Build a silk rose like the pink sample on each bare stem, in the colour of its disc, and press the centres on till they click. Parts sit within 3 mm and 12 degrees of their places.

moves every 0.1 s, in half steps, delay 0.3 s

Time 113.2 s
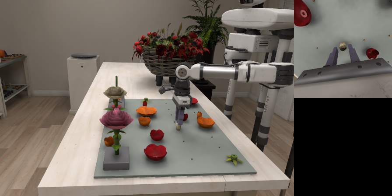C520 R541611479500600500486500599033e629547459

R501502498500500500497
hold
R500500500
R500498500500500500496
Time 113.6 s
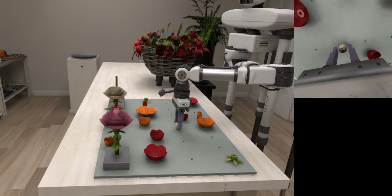C520 R541612479500600500486500599033e629548459

hold
R500500500500500500497
hold
R500500500500500500497
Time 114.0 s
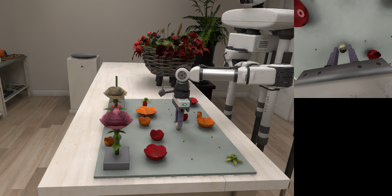C520 R541612479500600500486500599029e629548459

hold
R500500500500500500497
hold
hold
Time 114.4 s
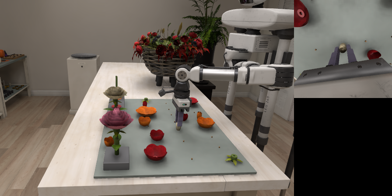C520 R541612479500600500486500599022e629548459

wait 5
R497482500
R492462501
R472442504e472468504
R450432511e449464505
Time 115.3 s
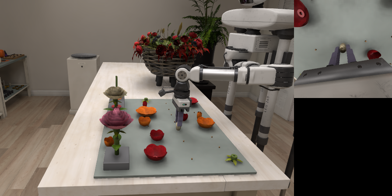C520 R541610479500600500486500599021e629547459

R429428515e430462508
R419430516e419462513
R414432516
R411434517
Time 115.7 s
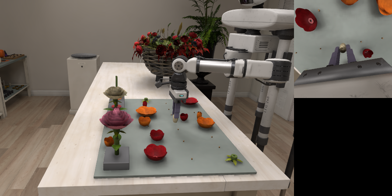C520 R531597481500600500486500599021e619540460

R408436517
R408440517e410472536
R408442517e409470543
R405444518e407476549
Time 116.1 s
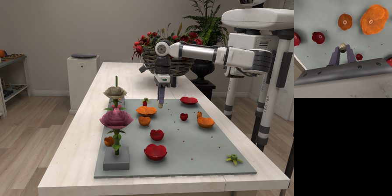C520 R515584484501600501487500599021e600534465

R405446518e406482555
R403450518e406484565
R403454518
R408462517
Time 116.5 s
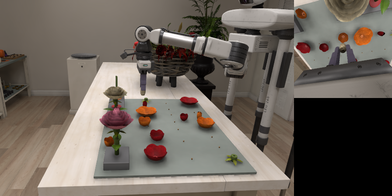C520 R494571488501600501487499599021e579529475

R423480513497500500500
R443498508
R468516504
R487526501
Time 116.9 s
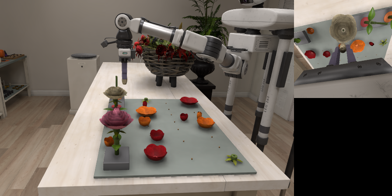C520 R474562492501600501487499599021e559528492

R498520496
hold
hold
hold
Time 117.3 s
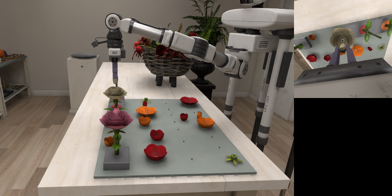C520 R468565493501600500487500599021e555530496

R502518501
R502534501
R500532500
R497516500e504502498
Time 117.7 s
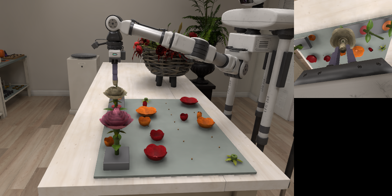C520 R469567493500600500487500599021e556531495

R499508502
R500508500
R500510500
R500512500
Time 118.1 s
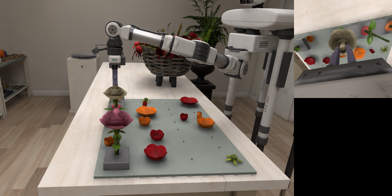C520 R468571493501600500487500599021e556532493

hold
hold
hold
R500500500500500500508
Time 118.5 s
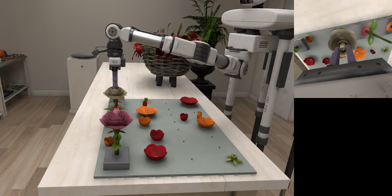C520 R468573492500600500487500599021e557533492

hold
hold
hold
hold
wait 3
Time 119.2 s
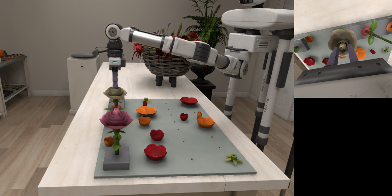C520 R468573492500600500487500599029e557533492

R500486500
R500474500
R500476500
hold
R501498498
R500500500500500500471
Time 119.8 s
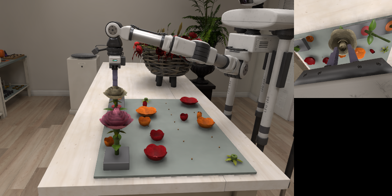C520 R468570493500600500487500599029e556532494

hold
R500500500
hold
hold
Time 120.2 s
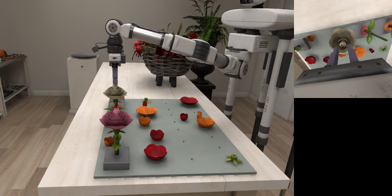C520 R468569493500600500487500599028e556532494

hold
hold
R500506500
R500512500
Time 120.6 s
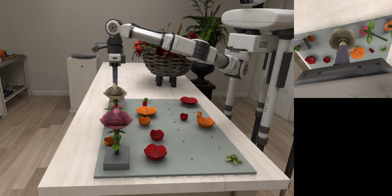C520 R468569492500600500487500599000e556532494

R500514500
R500512500
R500518500
R500522500
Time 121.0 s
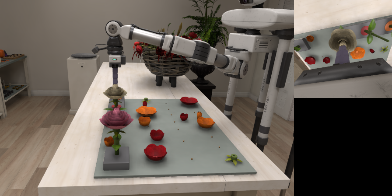C520 R469571493500600500487500599000e556533493

R498526499
R498530499
hold
hold
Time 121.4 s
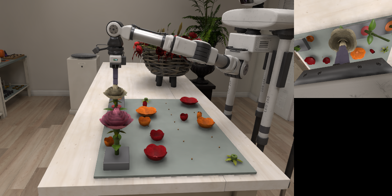C520 R469571493499600500487500599000e557533492

R497518500
R497508500
R497500500
R500494500
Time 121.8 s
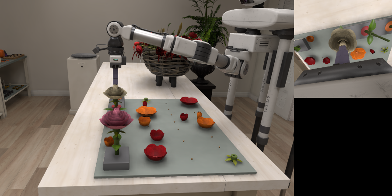C520 R469571492499600500486500599000e557533493

R500492500e499488504
R500494500500500500531
hold
hold
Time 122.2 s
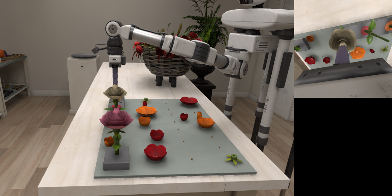C520 R469570492500600500487500599000e556532493

R500500500
hold
hold
R500502500
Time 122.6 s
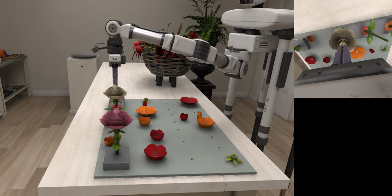C520 R469570492500600500487500599026e556532494

R500514500
R500524500
R500520500
R500508500
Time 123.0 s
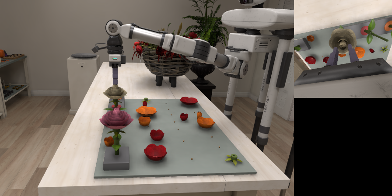C520 R469571492501600500487500599031e556532493

hold
hold
R500502500500500500497
hold
R500500500
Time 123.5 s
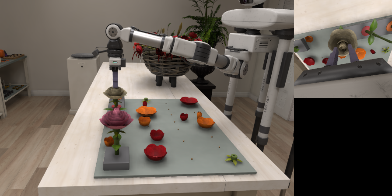C520 R469573492500600500487500599031e557533492

hold
R500500500500500500497
hold
R500500500500500500497
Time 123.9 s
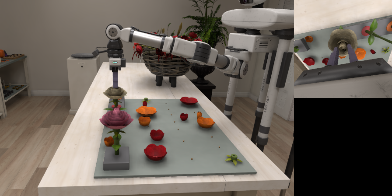C520 R469573492500600500486500599025e557533492

hold
hold
hold
hold
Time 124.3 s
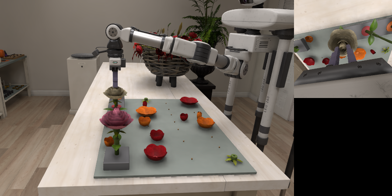C520 R469573492500600500486500599022e557533492

hold
R500496500
R500494500
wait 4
R500498500500500500509
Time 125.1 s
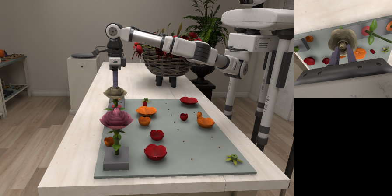C520 R469573492500600500486500599022e557533492

hold
hold
R500500500
hold
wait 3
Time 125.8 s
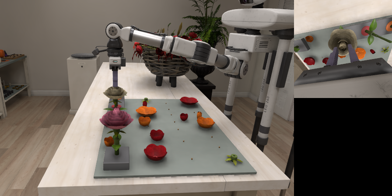C520 R469573492500600500486500599031e557533492

R500486500
R505472496
R525472486500502500500
R547482470
R569494456500504500500e570486437
R582502448e585488431
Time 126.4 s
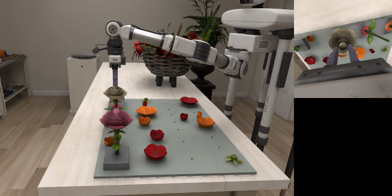C520 R469569492500600500487500599031e558531491

R589508446500504500500e591496433
R589512446503504500500e591502440
R590516444501504498500e590504447
R591518443501504498500e591506453
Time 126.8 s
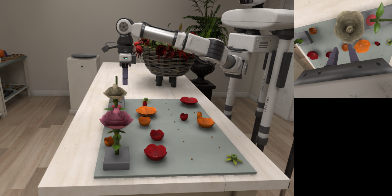C520 R485568482500600499489501599031e576529478

R590518444500506500500e592512458
R587520445500506500500e589512466
R587524445501504498500e586512474
R587524445501504498500e587512479
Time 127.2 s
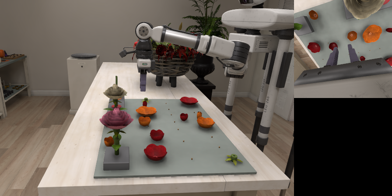C520 R507572469500600500493500600031e596531467

R589524446500504500500
R589524446500504500500
R587528445500504497500
R587528445500504497500e580520496
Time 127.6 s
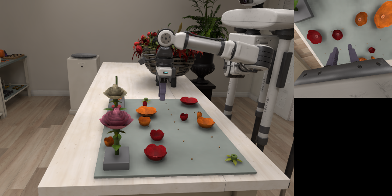C520 R526577458500600500496500600031e615534462

R587530445500504500500e580514502
R586532446500506500500
R588534448
R586536446500504500500
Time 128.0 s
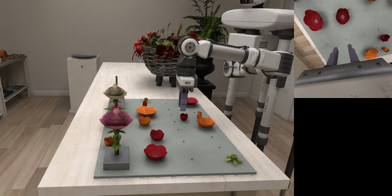C520 R542582447500600500499500600031e633538461

R585538448500504500500e563522512
R584542450498504499500e561520515
R582546448498504499500e558526515
R578552451500506500500e549530514
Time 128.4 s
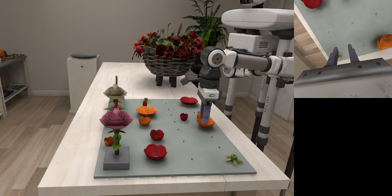C520 R561590436500600500503500600031e649544464

R565556458
R548558471500502500500
R526550484
R509536494498502499500
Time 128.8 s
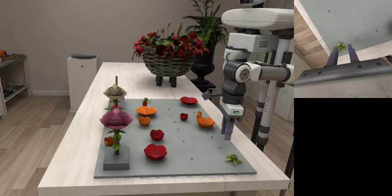C520 R580602424500600500506500600031e660550467

R501520498
hold
hold
hold
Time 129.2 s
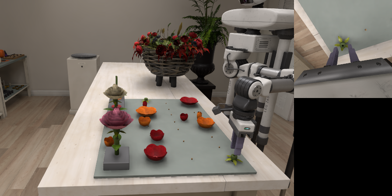C520 R583610422500600500508500600031e662555467

R499508502500500500497
R497516500500500500496
R498520499
R500518500e500502500
R502514501
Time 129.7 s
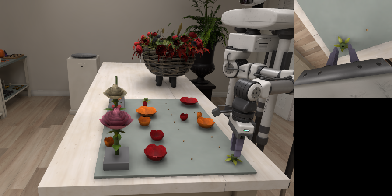C520 R583612422500600500508500600031e662556467

R500508500500500500503
hold
hold
R500500500500500500497
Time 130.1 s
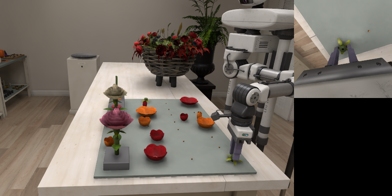C520 R583615422500600500508500600027e662556467

R500500500500500500497
hold
hold
hold
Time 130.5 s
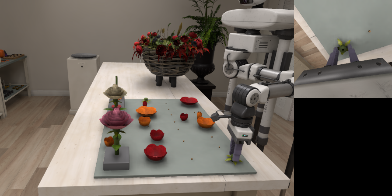C520 R583615422500600500508500600030e662557467

R500500500500500500497
hold
hold
R500500500500500500496
hold
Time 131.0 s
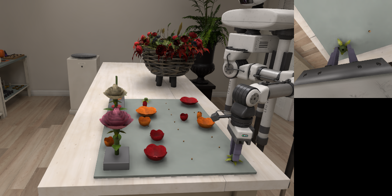C520 R583615422500600500508500600027e662557467

R500500500500500500497
hold
hold
hold
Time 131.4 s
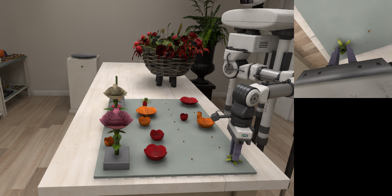C520 R583615422500600500508500600021e662557467

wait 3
R499482502
R496462505
R482450521500498500500
R465446541e484466495
R448448558500496500500
